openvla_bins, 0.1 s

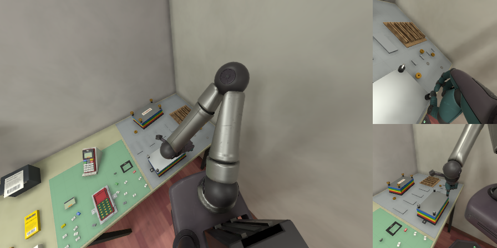R -13 156 745, 0 61 80, 62 -62 47, 5, tips 18 32 107, 19 60 108, 7 44 64, -10 42 57, -22 41 52. Base. Camera 1638, 0 -61 -80

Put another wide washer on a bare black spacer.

128 129 129 128 128 128 0 128 128 128 128 128 128 128 128 128 128 128 128 128 128 128 128 128 128
